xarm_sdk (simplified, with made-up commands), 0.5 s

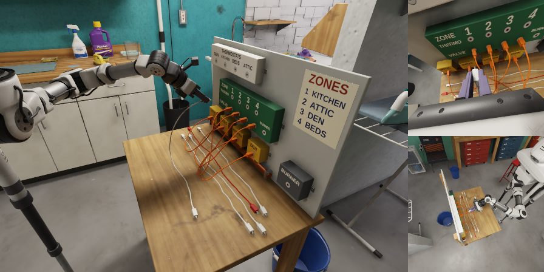R 820 117 266, 75 1 -67, 1 -100 0, 13. Base. Camera 494 -615 585, 34 78 -52, 91 -40 0
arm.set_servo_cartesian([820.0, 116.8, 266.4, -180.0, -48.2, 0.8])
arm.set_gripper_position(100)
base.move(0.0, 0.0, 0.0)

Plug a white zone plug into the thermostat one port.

arm.set_servo_cartesian([892.0, 115.6, 260.1, -179.4, -48.8, 0.5])
arm.set_gripper_position(0)
base.move(0.1, 0.0, 0.0)
